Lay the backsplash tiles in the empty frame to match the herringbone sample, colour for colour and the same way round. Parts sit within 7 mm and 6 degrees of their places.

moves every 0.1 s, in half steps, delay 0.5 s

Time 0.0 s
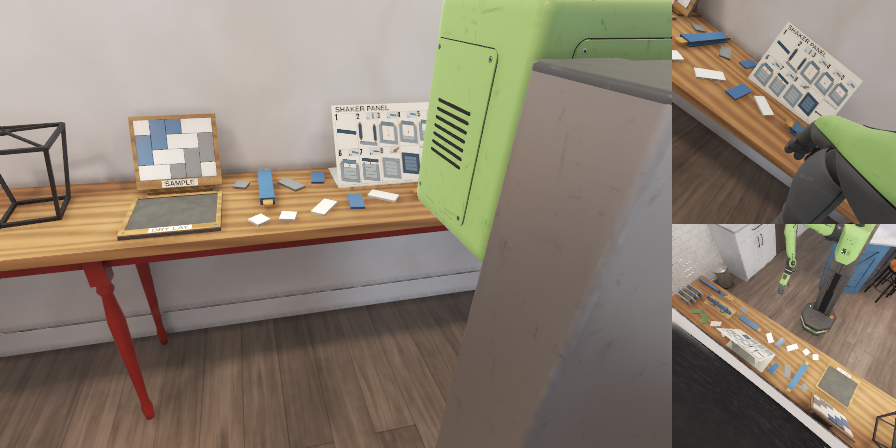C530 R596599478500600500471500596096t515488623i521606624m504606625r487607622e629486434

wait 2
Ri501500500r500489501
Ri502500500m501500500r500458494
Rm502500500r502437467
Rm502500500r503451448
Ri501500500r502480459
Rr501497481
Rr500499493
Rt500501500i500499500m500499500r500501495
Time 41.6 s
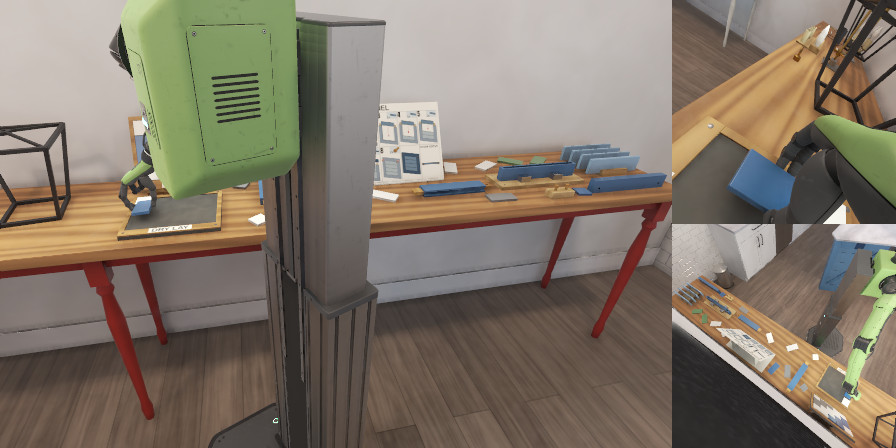C530 R355645519507600493403505475045t514516624i524576625m506577625r490543555e410548493

R501504504
R500502503501500502500
R498500501501500502500
hold
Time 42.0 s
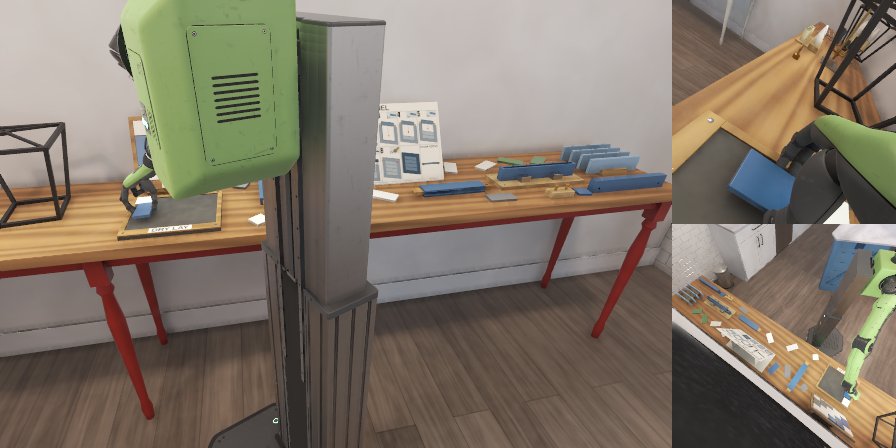C530 R355649519504600496403503477045t514516624i524576625m506577625r490543555e412550492

hold
R502500499t501511499i500494500m500495499
R502502499t500504500i500498500m500498500
R502500499497500503500t500499500i500501500m500501500
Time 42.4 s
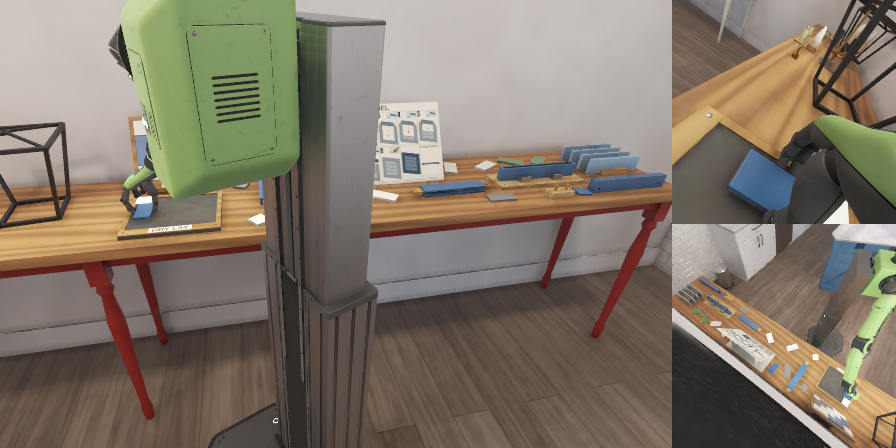C530 R354649520502600498403501476045t514516624i524576625m506577625r490543555e412551492

R500498500494500505500t500498500i500502500m500502500
R501496502492498509500t500497500i500504500m500503500
R504494502489496515500t500496500i500505500m500504500
R504494502487498516500r500500501
R503496500490500516500r500498505
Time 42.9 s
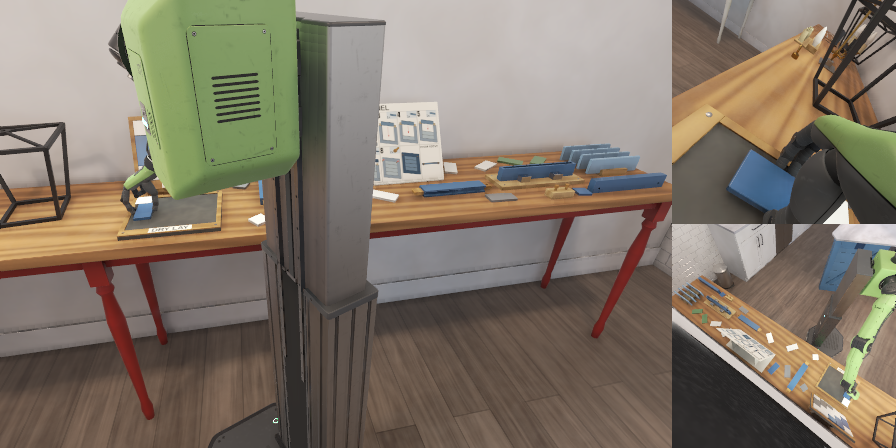C530 R355650520502600498403501476047t514515624i524577626m506577625r490543555e412552491

R495498497t501500500r500497506
R488500495501500504500r500498507
R482500494r500499505
R485500494503500500500t500501500
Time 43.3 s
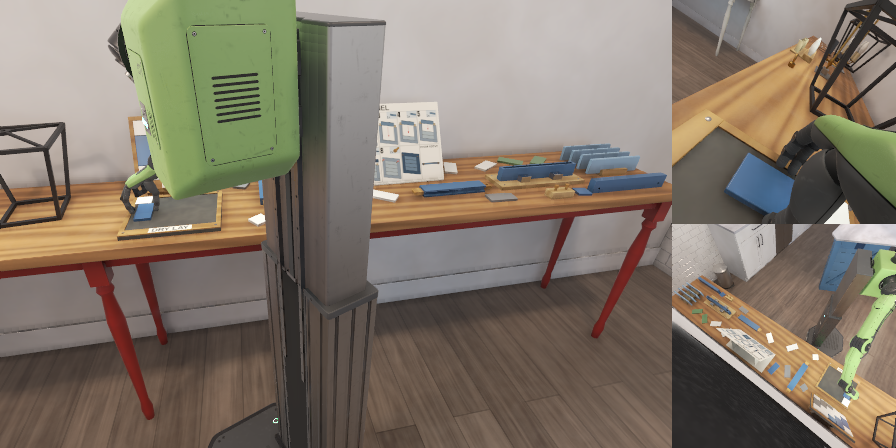C530 R355649520493599491404491475055t514511624i524581626m506581625r490543555e413558488

R490498498
R497496500
R501482502496498493500
R504468502492498488500
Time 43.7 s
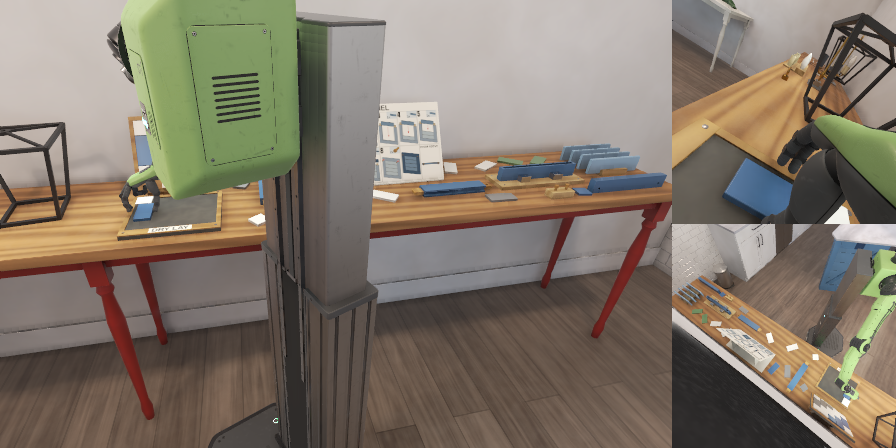C530 R353648519487598488404485475057t515510624i524582626m506582625r490540563e412561487

R503474500495498491500r500500501
hold
hold
R502500499500500500500
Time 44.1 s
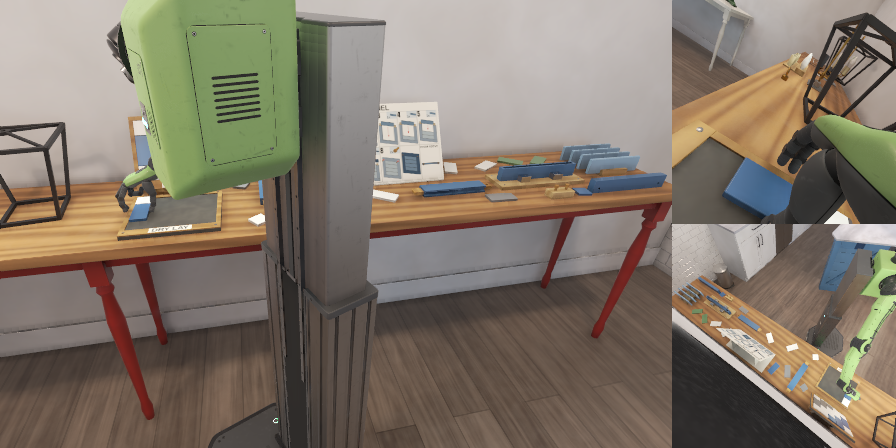C530 R351648519488599489404485475056t515511624i524582626m506582625r490540565e411559488

R497498497t500496500i500504500m500505500
R473494484502498499500t500488500i500513500m500513500
R446488467504496499500t500481500i500520500m500520500
R427484451506494500500t500482498m500519499
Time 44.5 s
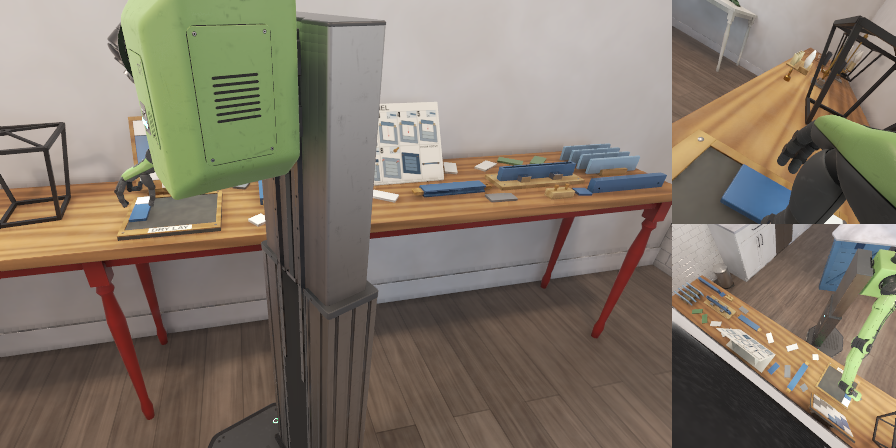C530 R352644519494599486404490474056t515511624i524582626m506582625r490540566e411555489

R421482441506494500500t500489498i499508499m500511500
R422482433506494500500i500503499
R426482429505496503500i500503499m500501500
R431482425505498503500
R434482422505500506500
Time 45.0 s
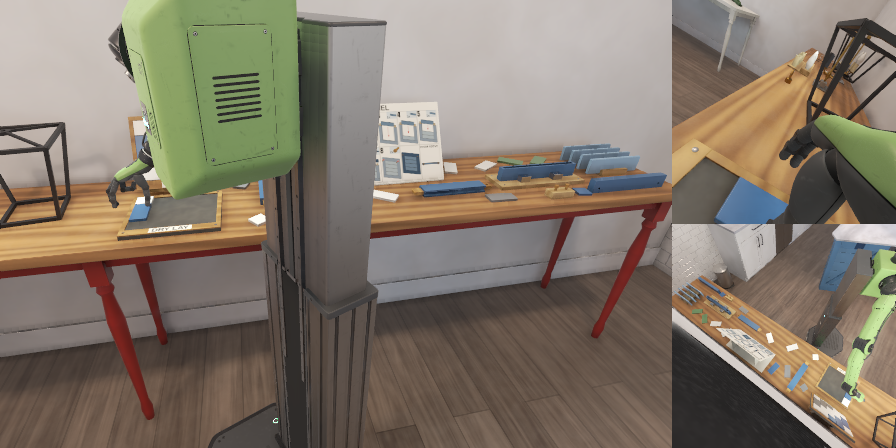C530 R345642515494599487404491472090t515495625i524601626m506599626r490540566e407551490

R439482418504502507500
R442482416504504507500
R446482415503508510500
R452480412500514513500
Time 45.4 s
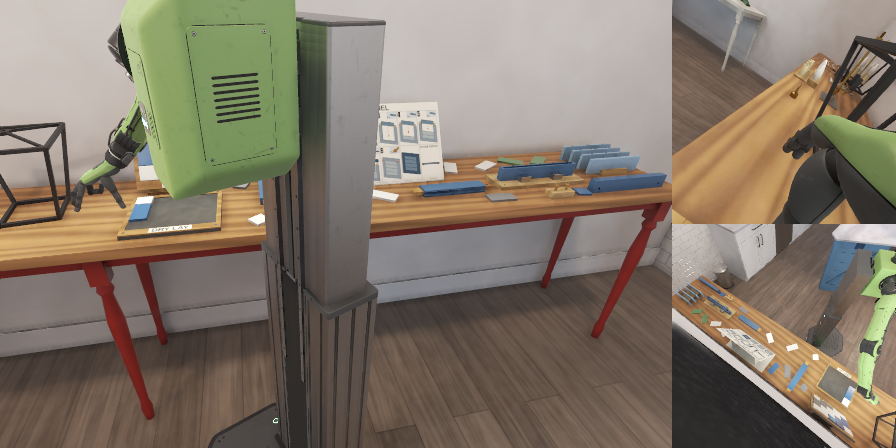C530 R328639500494599491406491468096t515488623i524606624m506606625r490540566e400544490

R458478410499520514500
R465476412496526514500
R473478418495530512500
R480478427492532512500
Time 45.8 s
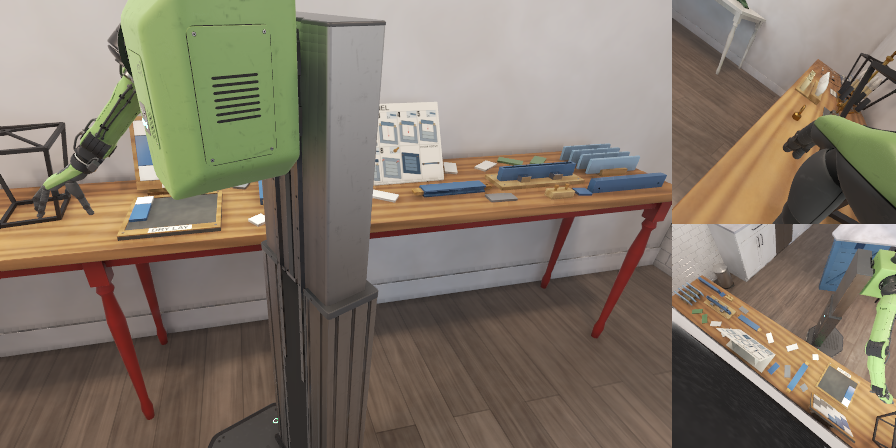C530 R315635483489599495405488470096t515488623i524606624m506606625r490540566e394540488

R491480437491534511500
R498480442489534509500
R504482446490532506500
R507484449488532505500
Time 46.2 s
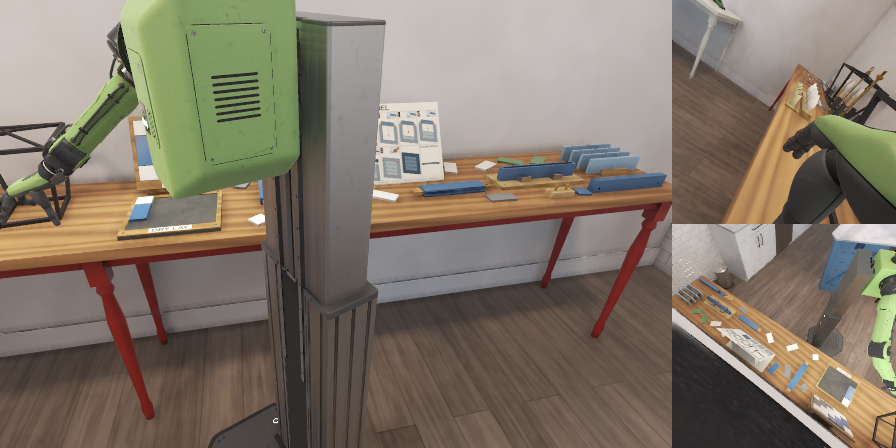C530 R306630464478598496403478486096t515488623i524606624m506606625r490540566e394543487

R511484448487534503500
R514484451487532500500
R509488471492520499500
hold
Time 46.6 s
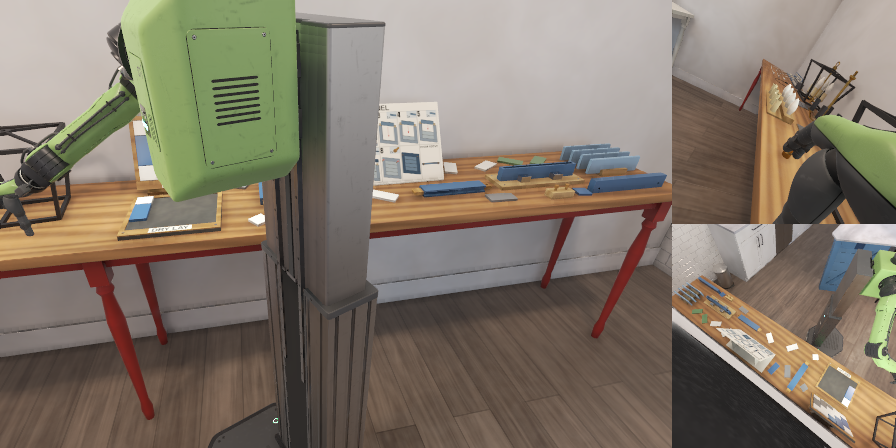C530 R304626450471595495405471512096t515488623i524606624m506606625r490540566e396551485

R500500500
hold
Re502498499
R500496500
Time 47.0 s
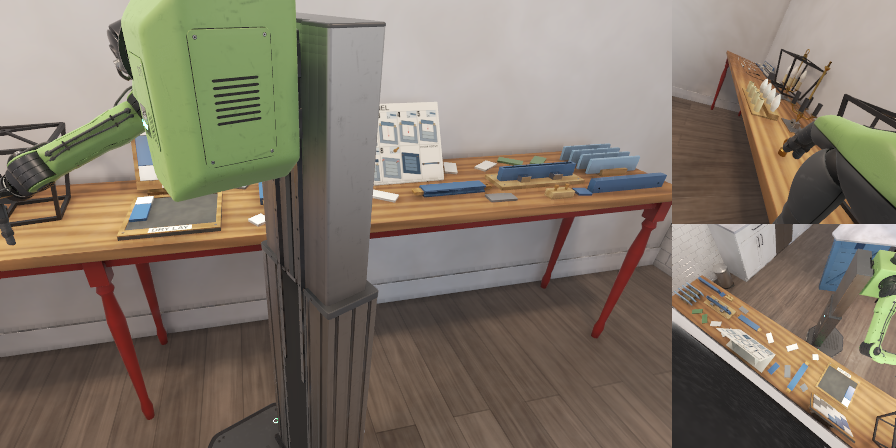C530 R307622440467594494411472536096t515488623i524606624m506606625r490540566e398562481

R500494500
R502496499
hold
hold
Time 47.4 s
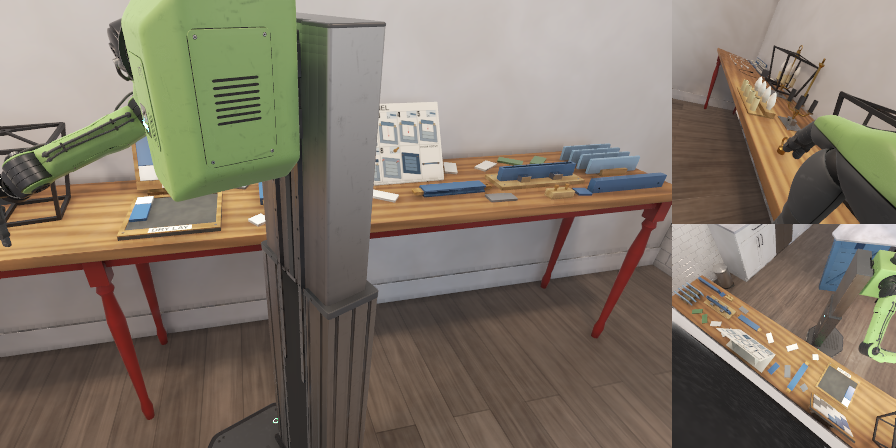C530 R307622440467594494411472537096t515488623i524606624m506606625r490540566e398562480

hold
B498500491
B495500475
R501498504 B492500457
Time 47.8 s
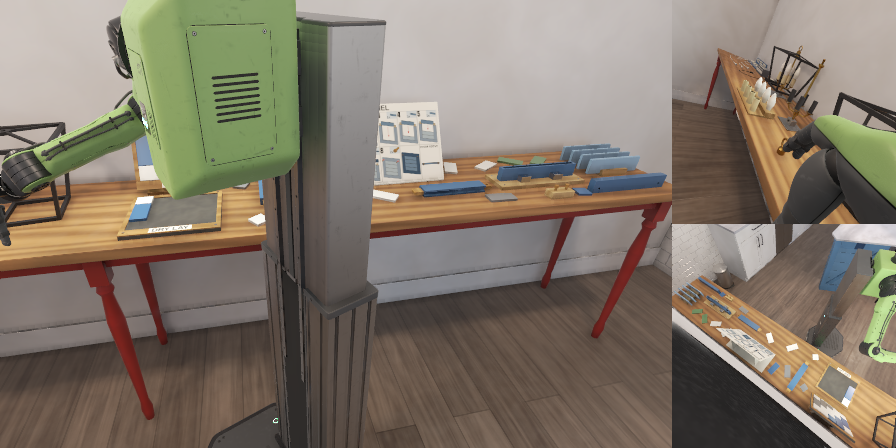C530 R307621439467594494411472537096t515488623i524606624m506606625r490540566e398561481

B490500448
R504498505 B489500449
B492500461
B496500480
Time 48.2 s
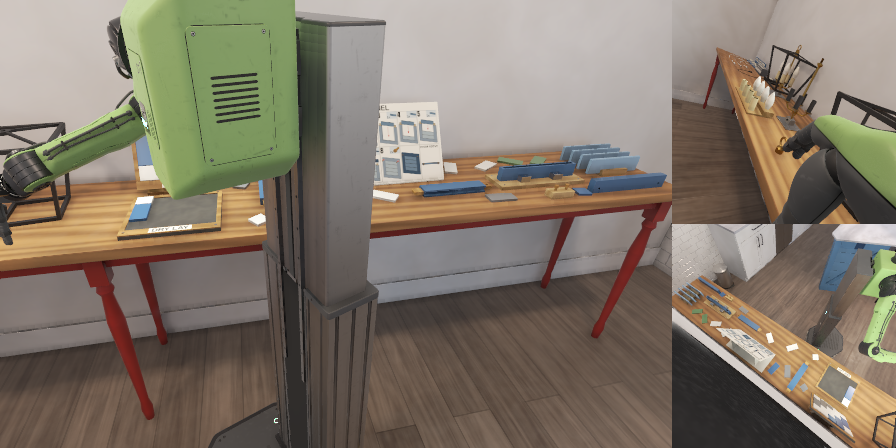C530 R309621444468594495413472539096t515488623i524606624m506606625r490540566e402561483

R495500494 B495500495
B487500502
B477500502
B466500501
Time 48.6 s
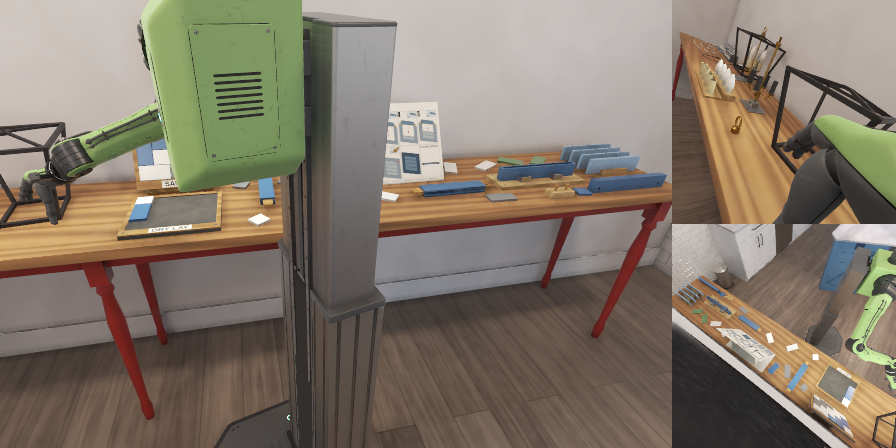C530 R322621470467594499419472552096t515488623i524606624m506606625r490540566e419561495

B456500500
B448500500
B442500499
B437500499
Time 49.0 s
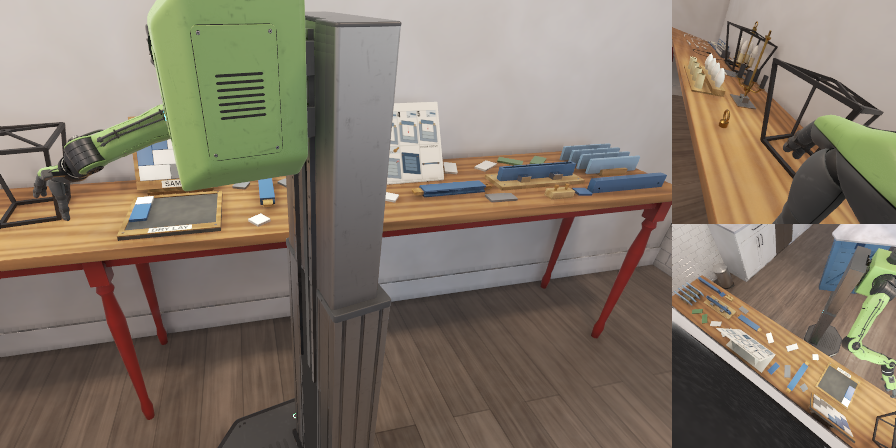C530 R326622473467595500419472552096t515488623i524606624m506606625r490540566e424561497

B433500500
B431500500
B432500500
B434500500
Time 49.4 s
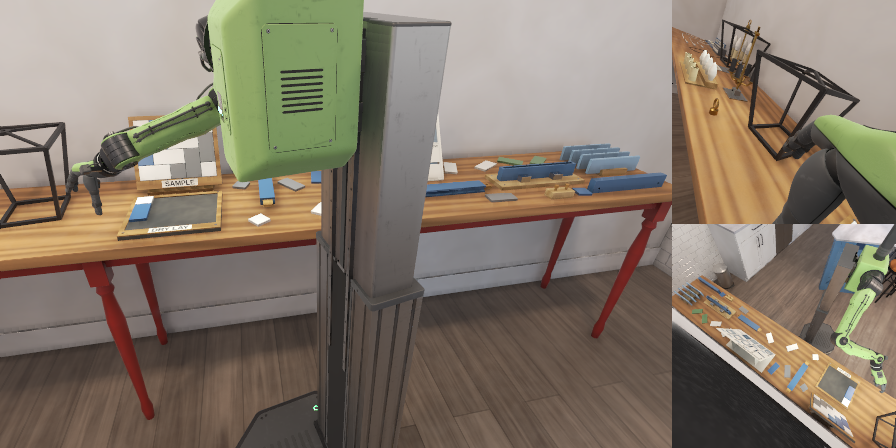C530 R346621482467594500419472552096t515488623i524606624m506606625r490540566e443561506

B438500500
B444500500
R499500498 B451500500
B459500500
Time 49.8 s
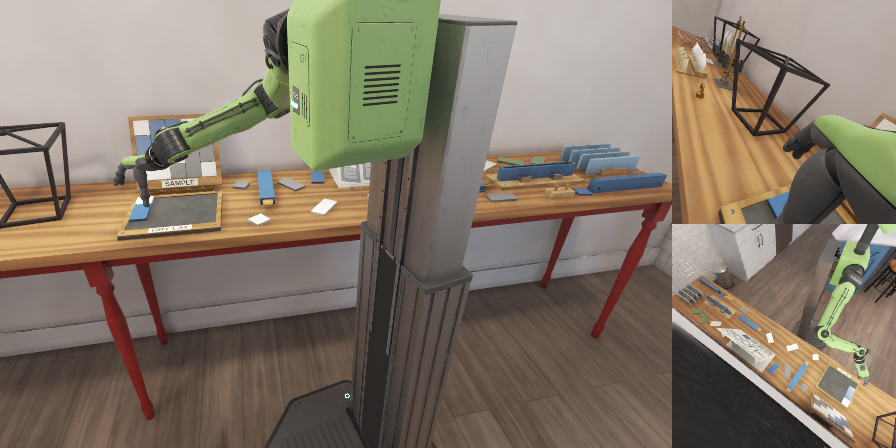C530 R373621495467594500419472552096t515488623i524606624m506606625r490540566e470561519

B469500500
B479500501
B490500500
B496500496
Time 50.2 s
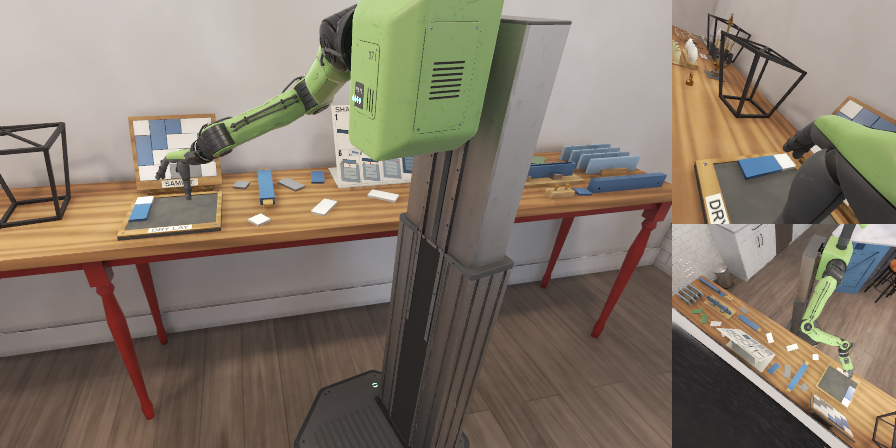C530 R395621505467594500419472552096t515488623i524606624m506606625r490540566e492561529

B497500486
B495500472
R504498505 B492500457
B489501446
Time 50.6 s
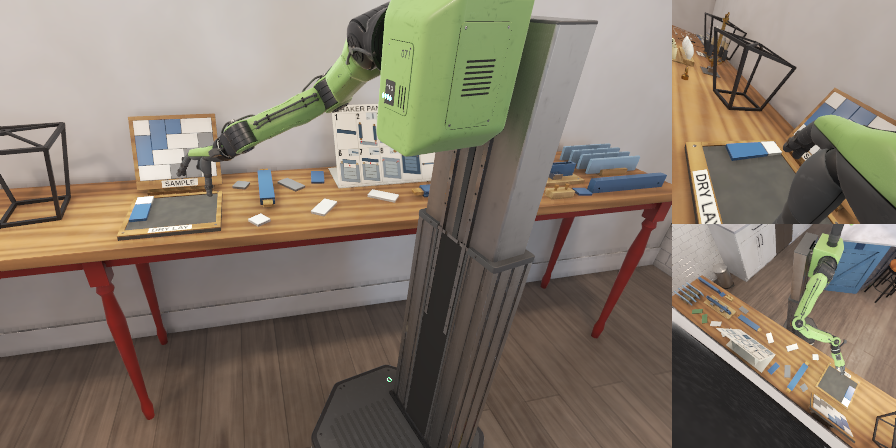C530 R404621510467594500419472552096t515488623i524606624m506606625r490540566e501561534

B486501437
R503498500 B485501430
R503498500 B484501426
B484501423
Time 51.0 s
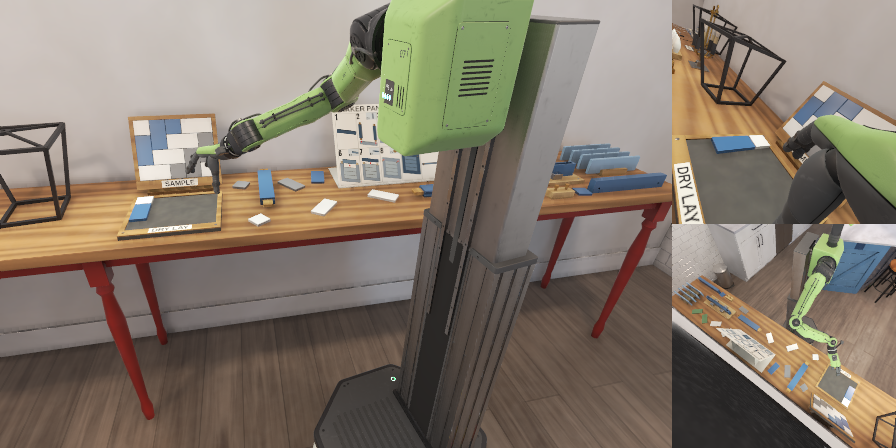C530 R411621521467594502423472558096t515488623i524606624m506606625r490540566e510561538

B484501424
B485501427
B486501433
B487501442
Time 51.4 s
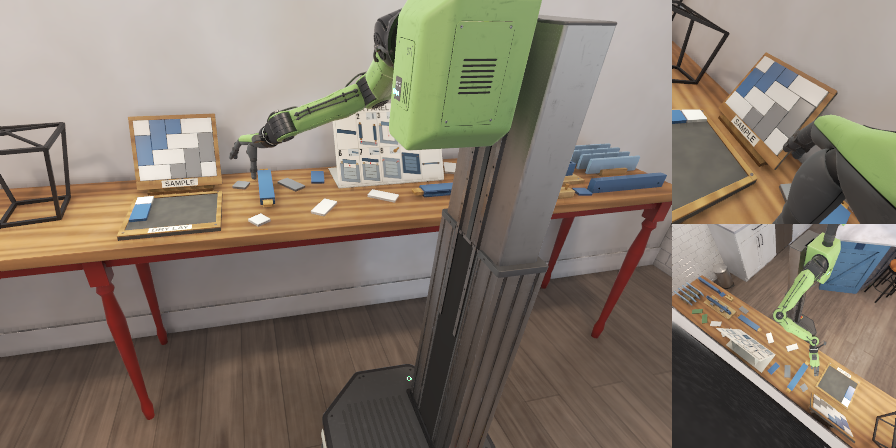C530 R438621552468594509437472572096t515488623i524606624m506606625r490540566e538560548

B489501453
B492500465
R496500498 B496500477
R493500498
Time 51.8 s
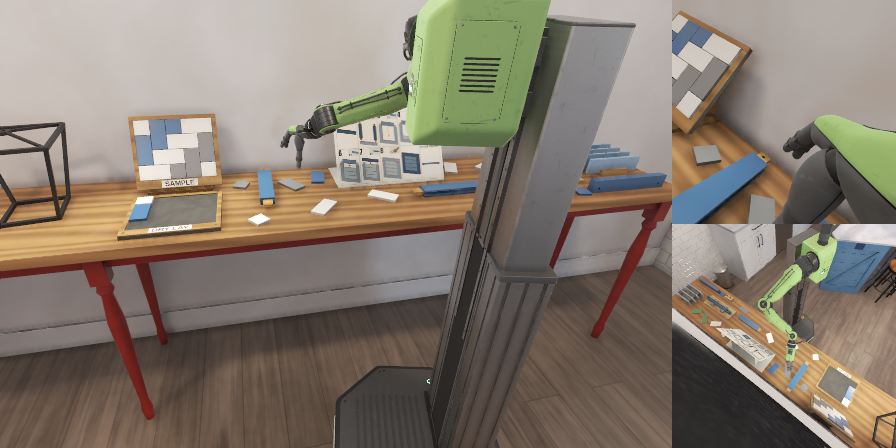C530 R474621577471594515454472584096t515488623i524606624m506606625r490540566e570560552

R493500498
hold
hold
hold
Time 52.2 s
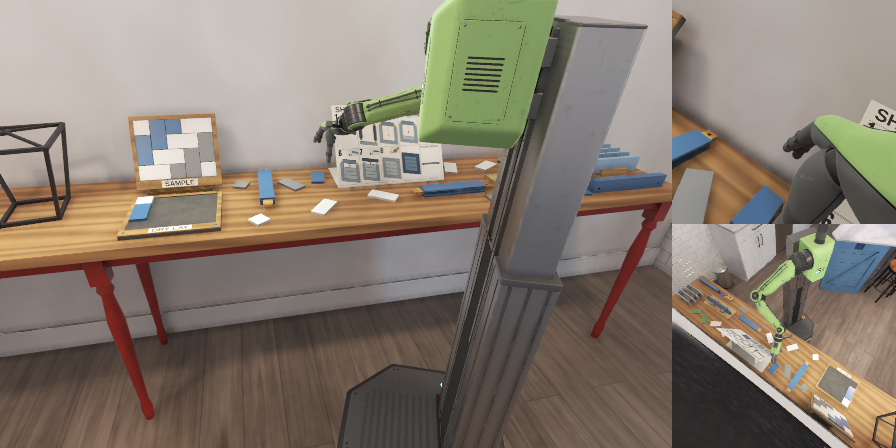C530 R494621587472594519464472589096t515488623i524606624m506606625r490540566e587561551

R506504464496502498500
R512508427490506495500
R518508406488508495500
R522506402488508495500
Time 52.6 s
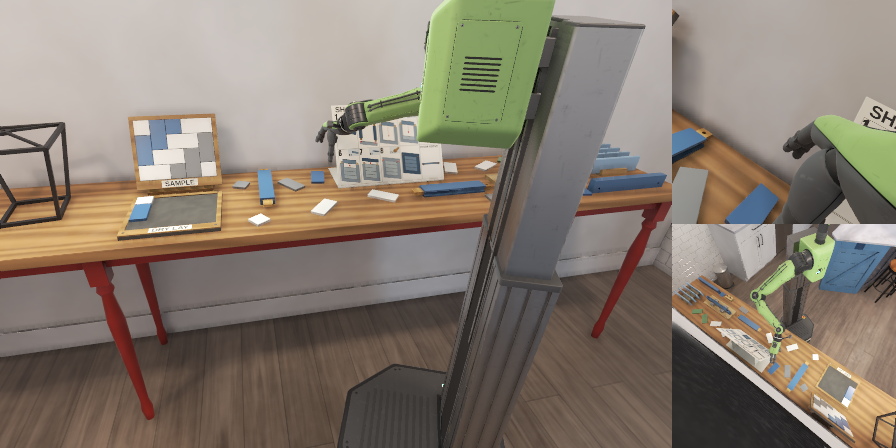C530 R493621587473594519464472589096t515488623i524606624m506606625r490540566e587561551

R524508401485508494500
R522514405482512491500
R514526420481516490500
R503538445481520487500
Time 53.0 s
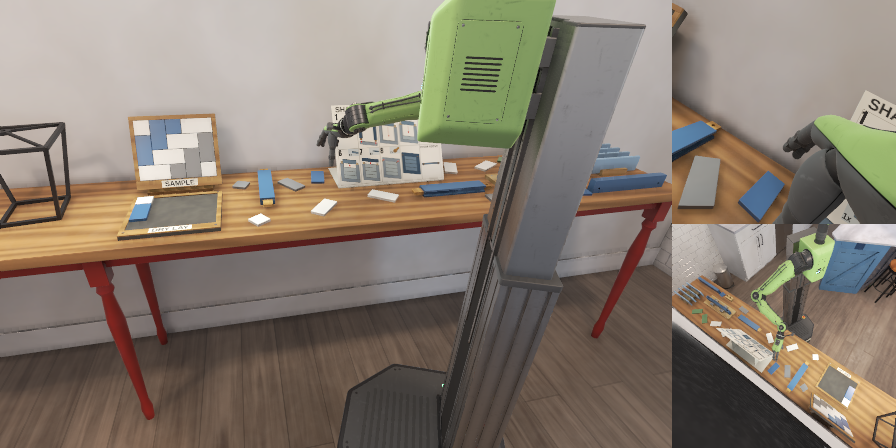C530 R495622575476596515466477591096t515488623i524606624m506606625r490540566e589565548

R487546498487520485500
R473548552497516484500
R467542585502512487500
R470534594504510489500
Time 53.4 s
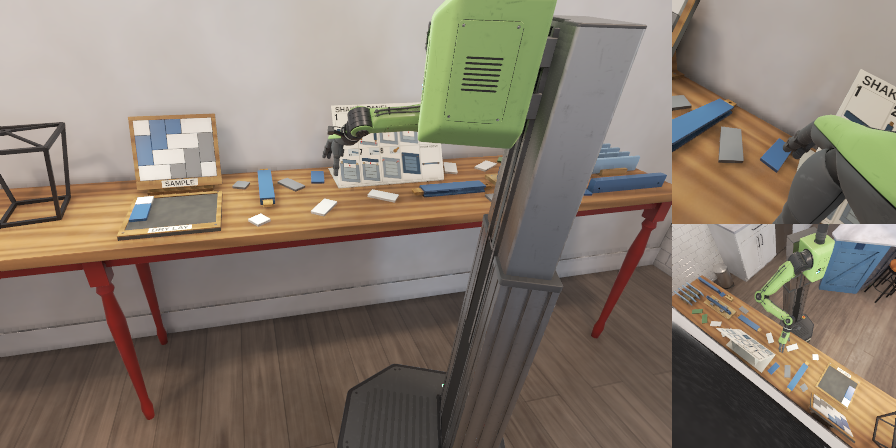C530 R500625555482598505474490596096t515488623i524606624m506606625r490540566e590577538

R471526596505506493500
R471522596505504493500
R472520600505504496500
R473520601503504497500
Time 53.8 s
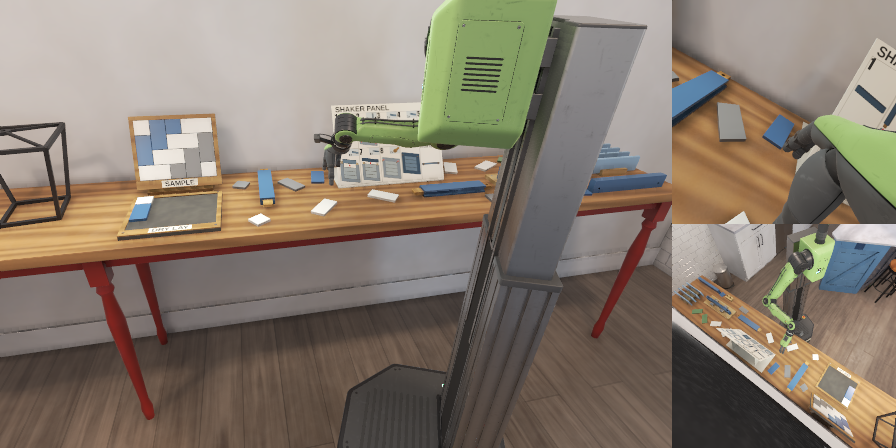C530 R496635562493600502486497599096t515488623i524606624m506606625r490540566e578586531

R478520598502504499500
R484518590502504499500
R491522570499502498500
R496524548497502497500
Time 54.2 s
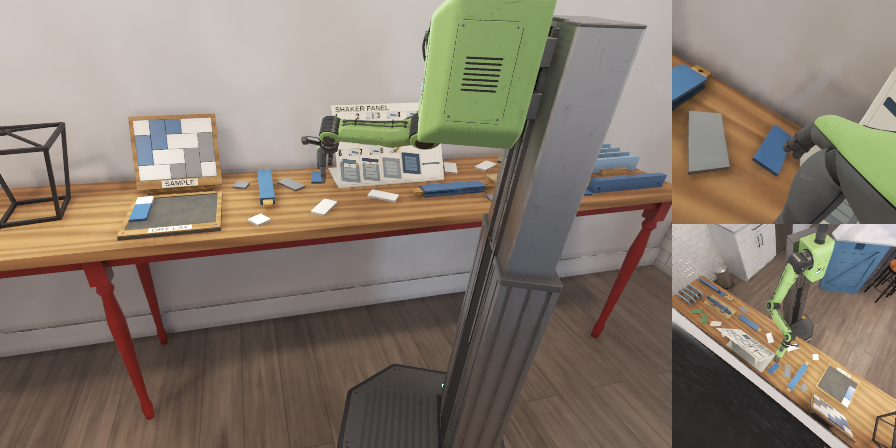C530 R490641582498600504490496599096t515488623i524606624m506606625r490540566e565585533

R501514526497500497500
R502502512
hold
hold
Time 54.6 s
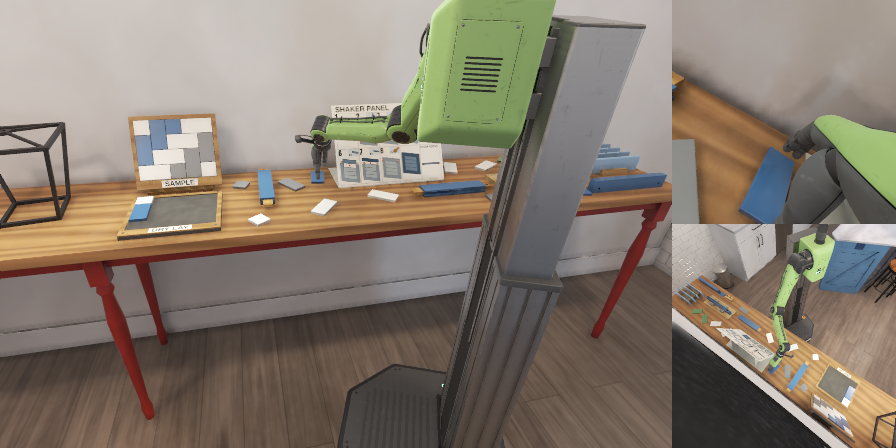C530 R485646599500600503492497600096t515488623i524606624m506606625r490540566e550581535

hold
hold
R501510502500500503500
R501518502501498504500
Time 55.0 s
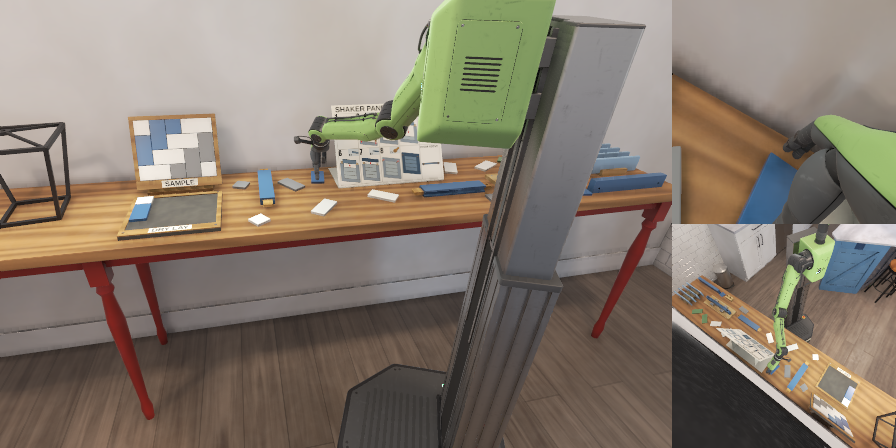C530 R485648603502600502492498600096t515488623i524606624m506606625r490540566e545580536

R503522500500498506500
R502520499
R500512500
hold
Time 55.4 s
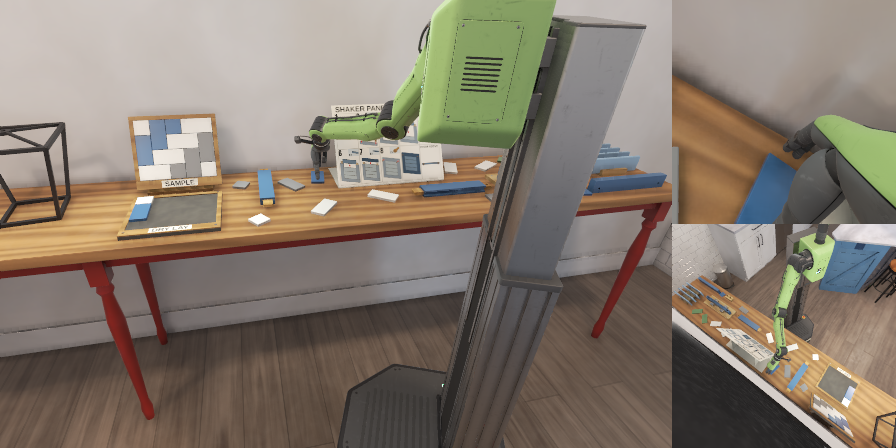C530 R485649603501600502492498600096t515488623i524606624m506606625r490540566e546580536

hold
hold
R502500499t500508501i500492501m500491500
R502502499t500503501i500498501m500498501
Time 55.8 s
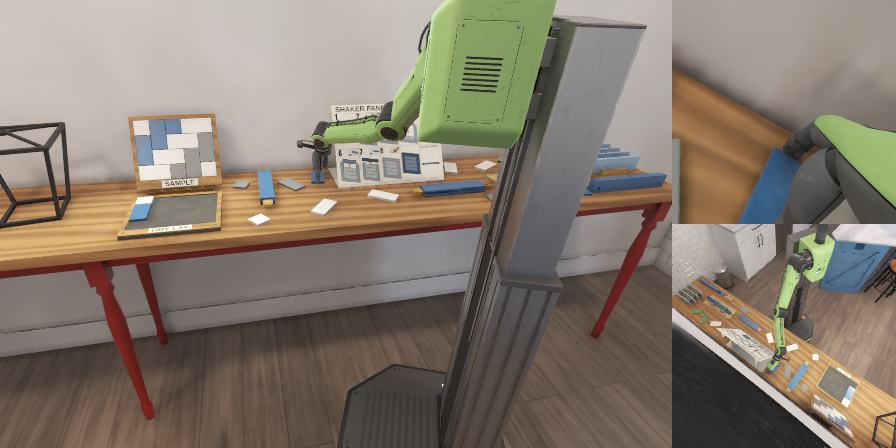C530 R486653603498600501491498600096t515488623i524606624m506606625r490540566e545580535

R500504500t500506502i500499501m500498501r500500499
R500504500500500500500t500512503i499496501m500497501r500500497
Rt501514503i499494502m500494500
R500504500t501517503i500492502m500491500r500500497
Ri500491502r500500497
